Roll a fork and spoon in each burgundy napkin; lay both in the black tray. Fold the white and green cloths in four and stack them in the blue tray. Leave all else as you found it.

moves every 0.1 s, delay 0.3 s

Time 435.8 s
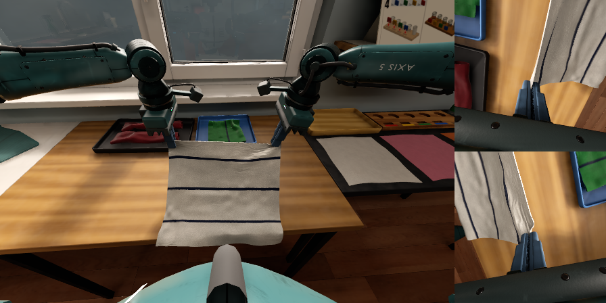C542 R532575347479597510498490599002e600515294 L460575345499599511501511401002e399520297 E500541

R499513520 L499512521502500500500
R500513520502500500500 L500513521
R500513520 L500513520502500500500
R500513519502500500500 L500513519502500500500
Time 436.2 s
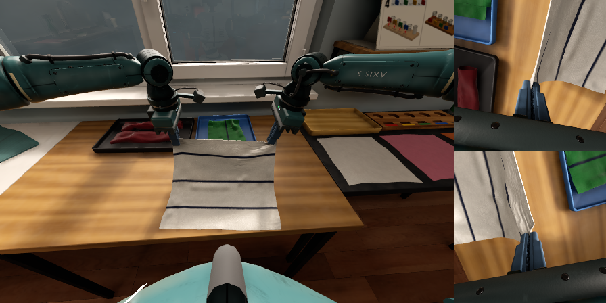C542 R532580356479597511498489599002e595518298 L460581354499599511501511401002e403522300 E500541

R499513518502500500500 L499513519502500500500
R499512517502500500500 L500512517502500500500
R500511516 L500511516502500500500
R500510514501500500500 L500510514502500500500
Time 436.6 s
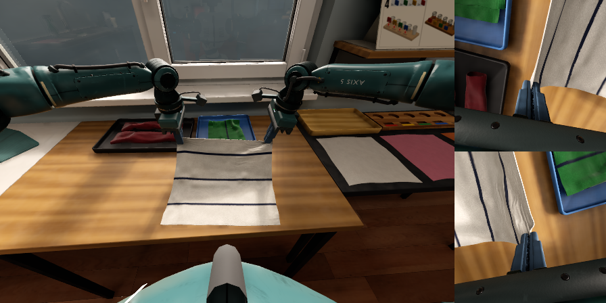C542 R531586364479597513498486599002e591523301 L460587363499599514501514401002e407526303 E500541

R499509512502500500500 L499508513
R500508510 L500507511
R500506509 L500506509501500500500
R500504507 L500505506502500500500
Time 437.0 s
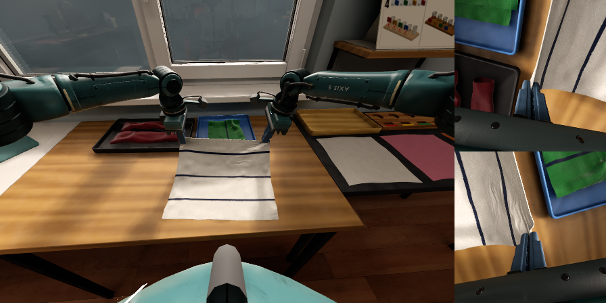C542 R531591371479597515498484599002e587526304 L460592370499599516502516401002e411529305 E500541

R500503505 L500504504
R500502502501500500500 L500502503
hold
hold
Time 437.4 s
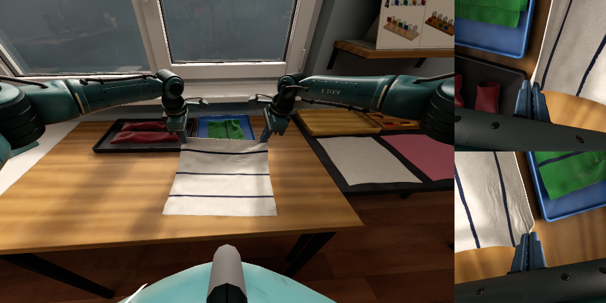C542 R531594375479596516498483599002e585528305 L460594373499598517502517402002e413531306 E500541

hold
hold
R500498499 L499498499
R500496497499500499500 L499496497
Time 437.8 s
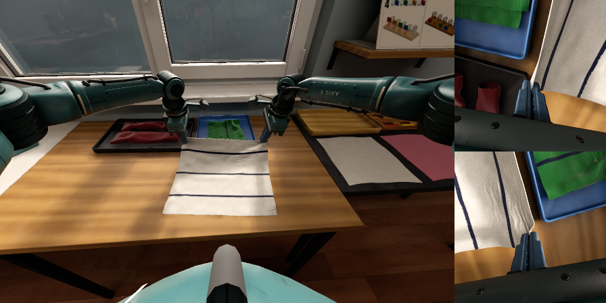C542 R531594375479596517498482598002e585528305 L460595374499598517502517402002e413531306 E500541

R500495495 L499494496499500500500
R500494494499500499500 L499493495
R500493493499501499500 L499492494
R499491492499501499500e502489497 L498491492499501500500e495492497
R499490490499501499500 L498490491e494491496
